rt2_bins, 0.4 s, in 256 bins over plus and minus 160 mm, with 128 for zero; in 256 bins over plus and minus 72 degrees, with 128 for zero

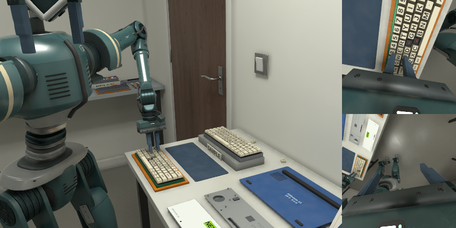R 330 -254 552, 0 0 -100, 0 -100 0, 110. L 161 370 48, 11 -11 -99, -70 -71 1, 20. Base. Camera 751 -693 599, -41 86 -32, 91 41 -6

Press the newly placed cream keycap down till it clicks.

0 128 128 128 128 128 128 0 128 128 127 137 138 128 207 128 128 128
